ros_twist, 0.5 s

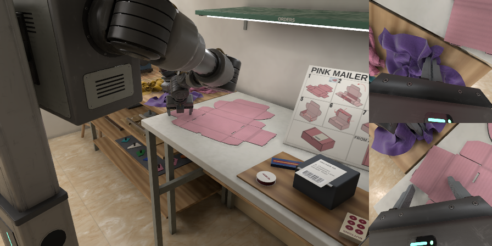R 609 131 18, 46 42 -78, 68 -73 1, 84. L 727 243 20, 32 -6 -95, -95 3 -32, 2. Base. Camera -289 -658 526, 69 59 -42, 64 -77 -2

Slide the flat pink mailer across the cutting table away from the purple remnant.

right_twist: {linear: {x: -0.163, y: 0.055, z: 0.000}, angular: {x: -0.01, y: 0.01, z: 0.01}}
right_gripper: {position: 0.084}
left_twist: {linear: {x: -0.021, y: 0.011, z: 0.014}, angular: {x: 0.00, y: 0.05, z: 0.00}}
left_gripper: {position: 0.034}
cmd_vel: {linear: {x: 0.000, y: 0.000}, angular: {z: 0.000}}
